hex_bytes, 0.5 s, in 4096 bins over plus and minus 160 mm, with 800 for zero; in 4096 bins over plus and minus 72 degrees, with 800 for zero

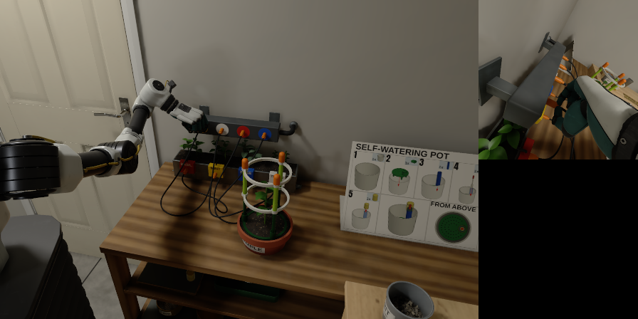R -146 597 1105, 23 97 9, 95 -21 -25, 0, tips 17 38 106, 19 53 108, 6 45 62, -10 43 56, -22 42 51. Base. Camera 823, 0 54 84, 100 0 0

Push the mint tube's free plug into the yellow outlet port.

8058087F8800800800FFF8008008008008008008008008008008008008008008007FD8027FF
